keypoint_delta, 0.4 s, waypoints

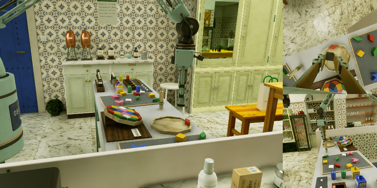R 202 320 1063, -1 100 1, -25 0 -97, 34. Camera 1204, 0 27 96, 100 -1 0

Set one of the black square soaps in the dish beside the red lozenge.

R501554497495500465512500530
